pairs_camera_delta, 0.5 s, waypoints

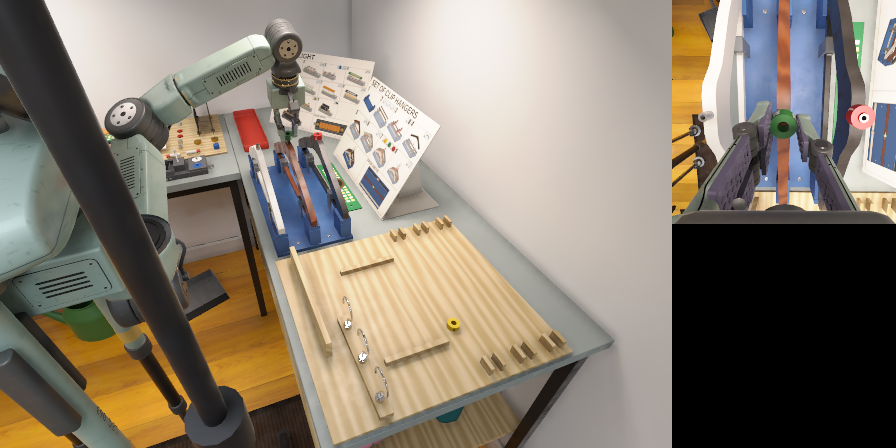R -129 -249 1009, -6 60 80, 94 -23 25, 23. Base. Camera 681, -3 -77 -63

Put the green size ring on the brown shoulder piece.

position x=-1 y=+3 z=+7 grip=-23 | base forward=+0 left=+0 turn_left=+0.0
